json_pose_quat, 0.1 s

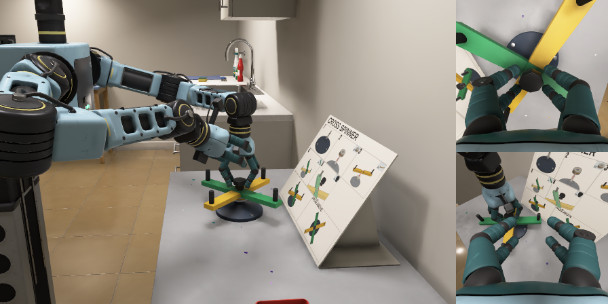R 471 -156 231, 65 57 -51, 66 -75 0, 46, tips 19 -31 131, 19 31 131, -19 31 131, -19 -31 131. L 515 10 98, 0 0 -100, -95 30 0, 35, tips 19 25 131, 19 -26 131, -19 -26 131, -19 26 131. Base. Camera 320 -1037 502, 15 95 -29, 99 -15 1
{"right": {"position": [0.471, -0.156, 0.231], "rotation": [0.176, -0.811, -0.308, -0.464], "gripper": 0.046, "thumb": [0.019, -0.031, 0.131], "index": [0.019, 0.031, 0.131], "middle": [-0.019, 0.031, 0.131], "ring": [-0.019, -0.031, 0.131]}, "left": {"position": [0.515, 0.010, 0.098], "rotation": [0.002, -0.590, 0.808, 0.002], "gripper": 0.035, "thumb": [0.019, 0.025, 0.131], "index": [0.019, -0.026, 0.131], "middle": [-0.019, -0.026, 0.131], "ring": [-0.019, 0.026, 0.131]}, "base": [0.000, 0.000, 0.000]}

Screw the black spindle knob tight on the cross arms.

{"right": {"position": [0.471, -0.156, 0.230], "rotation": [0.175, -0.812, -0.309, -0.464], "ring": [-0.019, -0.032, 0.131]}, "left": {"rotation": [0.001, -0.795, 0.607, 0.003], "gripper": 0.034, "ring": [-0.019, 0.025, 0.132]}}
